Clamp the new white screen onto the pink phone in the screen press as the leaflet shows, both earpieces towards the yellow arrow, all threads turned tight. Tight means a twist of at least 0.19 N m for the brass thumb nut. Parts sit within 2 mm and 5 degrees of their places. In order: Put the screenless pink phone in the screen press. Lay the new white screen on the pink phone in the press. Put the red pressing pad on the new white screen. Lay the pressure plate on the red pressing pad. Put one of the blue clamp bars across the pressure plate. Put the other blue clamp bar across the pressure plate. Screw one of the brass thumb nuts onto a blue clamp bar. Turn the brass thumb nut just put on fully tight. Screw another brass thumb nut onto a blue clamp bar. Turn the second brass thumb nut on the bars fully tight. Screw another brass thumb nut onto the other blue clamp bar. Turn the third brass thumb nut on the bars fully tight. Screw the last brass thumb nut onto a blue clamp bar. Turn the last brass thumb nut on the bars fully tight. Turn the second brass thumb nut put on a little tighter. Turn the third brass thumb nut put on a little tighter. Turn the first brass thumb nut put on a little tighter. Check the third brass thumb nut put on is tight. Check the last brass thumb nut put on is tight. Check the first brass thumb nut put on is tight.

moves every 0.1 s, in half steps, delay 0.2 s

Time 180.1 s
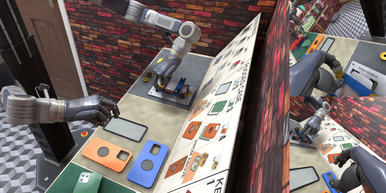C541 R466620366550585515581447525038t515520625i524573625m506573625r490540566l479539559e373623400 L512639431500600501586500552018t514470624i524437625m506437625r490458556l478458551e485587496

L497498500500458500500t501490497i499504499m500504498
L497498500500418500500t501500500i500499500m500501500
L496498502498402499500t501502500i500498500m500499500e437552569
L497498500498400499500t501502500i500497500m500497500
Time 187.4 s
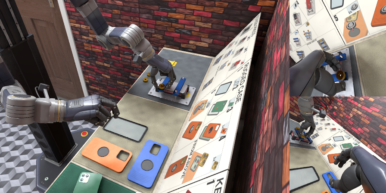C541 R466620366550585515581447525038t515520625i524573625m506573625r490540566l479539559e373622400 L512638431500600499401500489034t515478624i523429625m507428625r490460566l479461560e454616492

L496498499503424500500
L496498499502464501500
hold
hold
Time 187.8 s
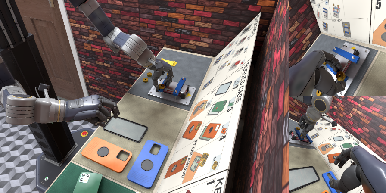C541 R466620366550585515581447525038t515520625i524573625m506573625r490540566l479539559e373623400 L512638431501600499423500436034t515478624i523429625m507428625r490460566l479461560e461612482

L499500502502500501500
hold
hold
L497498500t500492500i500508500m500508500
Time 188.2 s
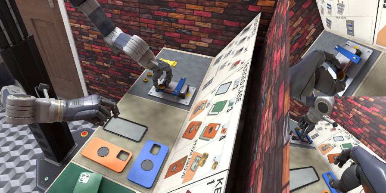C541 R466620366550585515581447525038t515520625i524573625m506573625r490540566l479539559e373622400 L512639431500600500426500433034t515478624i523429625m507428625r490460566l479461560e462612481

L497498500t501497500i500501500m500501500
Lt501486497i499506499m499506498r500500498l500500498
Lt500501500i500505500m500505500r500500501l501500500
Li500504500m500504500r500500501
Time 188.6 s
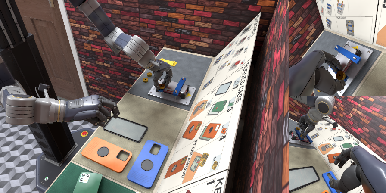C541 R466620366550585515581447525038t515520625i524573625m506573625r490540566l479539559e373623400 L512638431500600500426500433026t515473624i524432625m507432625r490460566l479461560e462612480

Li501503501m500502502l500500501
Lt501495499i500502499m500501499
Lt502481495i499508497m499507497r500500497l500500498
Lt503471490i498513495m499512494
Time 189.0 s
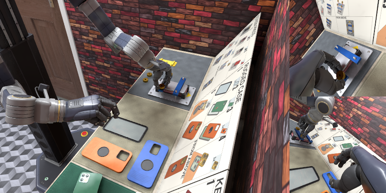C541 R466620366550585515581447525038t515520625i524573625m506573625r490540566l479539559e373623400 L512638431500600500426500433023t515474624i524436626m506436625r490460566l479461560e462612480

Lt502478493i498510497m500508497l501499497
L499498502500522500500t502479493i498511497m500509497r500500497l501499497
L500498503500562500500
L500500503498588499500t501481494m500508497r500500497l500500498e459520569
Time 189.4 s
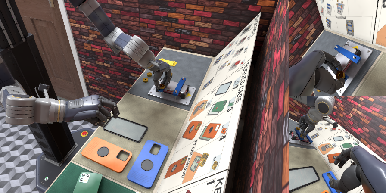C541 R466620366550585515581447525038t515520625i524573625m506573625r490540566l479539559e373623400 L512639431500600500425500434018t515470624i524437625m506438624r490460563l479460557e461612482

L499500502498596499500i499510497r500500497l500500498
L499500502500598500500l500500498
L497500500500598500500t501479493r500499497l500499498e457508558
L498498499500598500500t501481494l500499498
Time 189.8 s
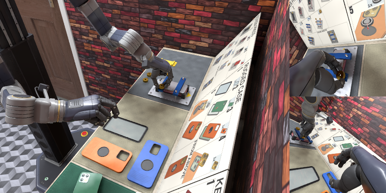C541 R466620366550585516581447525038t515520625i524573625m506573625r490540566l479539559e373623400 L512639431500600500400500493018t516471624i524438625m506438624r490460560l479460554e451617496

L498498499500600500500
L497500500497600500500t501483495i498509497m500507497r500499498l500499498
L497500500497598500500
L497500500500598500500t501484495r500499499
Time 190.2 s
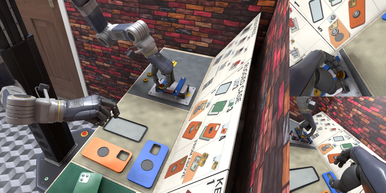C541 R466620366550585516581447525038t515520625i524573625m506573625r490540566l479539559e373623399 L512639431500600501417499555018t515470624i524438625m506438624r490459558l478459552e449615505

L497500500500598500500r499498499
L497500500499598502500
L496498502499598502500
L496498502502598501500e579442470
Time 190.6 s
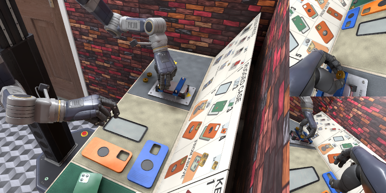C541 R466620366550585515581447525038t515520625i524573625m506573625r490540566l479539559e373623400 L512639431501600500484500599018t515470624i524437625m507438624r490457556l478458551e464603513

L497500500502600501500
L496498502500600500500
L496498502500598500500
L497498500500576500500e547454440
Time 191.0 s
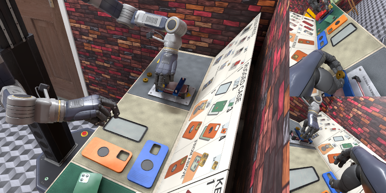C541 R466620366550585515581447525038t515520625i524573625m506573625r490540566l479539559e373623400 L512639431500600500547500588018t514470624i524437625m507437624r490457556l478458551e476594508

L497498500502536501500t502486496i499508498m499507498
Lt502489497i499506498m499505498
L496498502500502500500
Lt502487497i499507498m500506498
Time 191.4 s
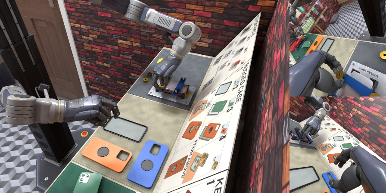C541 R466620366550585515581447525038t515520625i524573625m506573625r490540566l479539559e373622400 L512639430500600500585500552018t514470624i524437625m506437625r490457556l478458551e486585497

Lt502484495i499508497m500507497
L497498500500476500500t501492498i499504499m500503499
L497498500501438498500t500500499i499500500m500499500
L498498503501410498500t500502500i500498500m500498500
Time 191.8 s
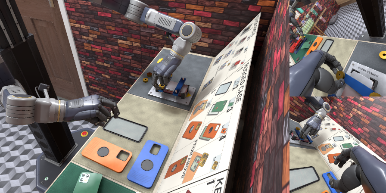C541 R466620366550585515581447525038t515520625i524573625m506573625r490540566l479539559e373622400 L512639430500600500585500553018t514471624i524438625m506438624r490457556l478458551e485587498

L499500502500402500500t501503500i500497500m500497500e437550566
L500500500498402499500t501504500i500496500m500497500
L500498500500402500500t501505500i500493500m500495500r500501502l500501501
L498498499500402500500m500495500r501504503l501503503
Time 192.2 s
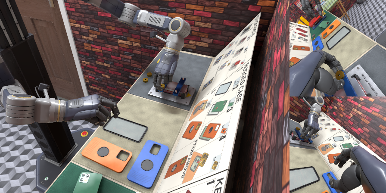C541 R466620367550585515581447525038t515520625i524573625m506573625r490540566l479539559e373623400 L512639431500600501535499594024t514473624i524435625m506434625r490457556l478458551e471597511

L497498498500402500500r500501505l500501504
L496498499498404499500r500501504l500501503
L497498500500404500500r500498505l501501506
L498500499500402500500m501500500r500501505
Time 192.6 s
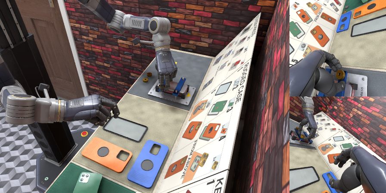C541 R466620367550585515581447525038t515520625i524573625m506573625r490540566l479539559e373623399 L512639431500600500462500593033t515477624i524429625m506429625r490459560l478460554e456608513

L498500499501402498500r500501505e471532448
L498500499503402500500
L497500500502402501500
L497502500502402501500e537498440
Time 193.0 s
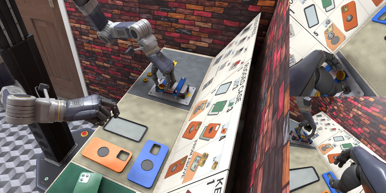C541 R466620366550585515581447525038t515520625i524573625m506573625r490540566l479539559e373623399 L512638431500600499410500543034t515478624i524429625m507429625r490460565l479461559e449616503

L499502502503402500500
L499502502503400500500
L497500500502402501500e554476423
L496498499502424501500
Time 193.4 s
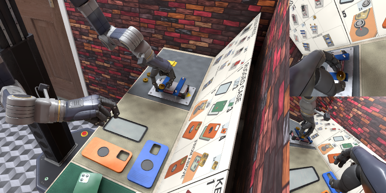C541 R466620366550585515581447525038t515520625i524573625m506573625r490540566l479539559e373623400 L512638431501600499404500471034t515478624i524429625m507429625r490460566l479461559e457615489

L496498499502464501500
hold
L496500502502500501500
hold
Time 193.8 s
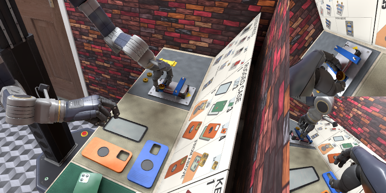C541 R466620366550585515581447525038t515520625i524573625m506573625r490540566l479539559e373623400 L512638431501600499426500433034t515478624i524429625m507429625r490460566l479461559e462612481

Lt500493500i500508500m500508500
L500498500t501498500i500501500m500501500
Lt501487498i499506499m499506499r500500498l500499499
Lt500498500i500505500m500505500r500499500l500500501
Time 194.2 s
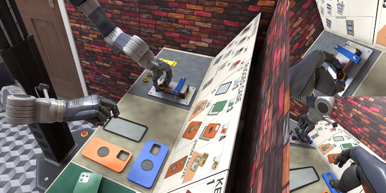C541 R466620366550585515581447525038t515520625i524573625m506573625r490540566l479539559e373623400 L512639431500600500426500433028t515475624i524432625m507432625r490460566l479461559e462612481

Lt500501501i500504501m500504501r500500501l500500501
Lt500505501i500503501m500504501r500500501l500500501
Lt501494499i499502499m500502499
Lt502480494i499508497m499508496r500500497l500500498
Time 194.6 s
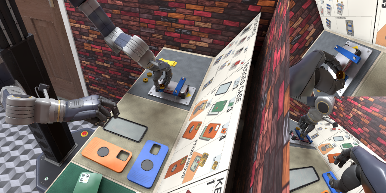C541 R466620366550585515581447525038t515520625i524573625m506573625r490540566l479539559e373623400 L512638431500600500426500433022t515473624i524436626m506436626r490460566l479461560e462612481

Lt503469488i498513494m499513493l501500497
Lt502473490m499512495r500500497
L499498502500522500500i498513496m500512495r500500497l501499497
L500498503500560500500r500500497
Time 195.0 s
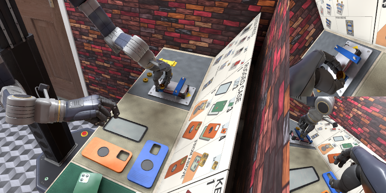C541 R466620366550585515581447525038t515520625i524573625m506573625r490540566l479539559e373623400 L512639431500600500426500433017t516470623i524438625m506438624r490460564l479461558e462612481

L499498502500588500500t502475491r500500497l500500498e461518570
L499500502500596500500t502477492i498511496m500510496r500500497l500500498
L499500502500598500500t501479493i498510496m499509496l500500498e450514568
L497500500497598500500t501481494i498509497m499508497r500499497l500499498
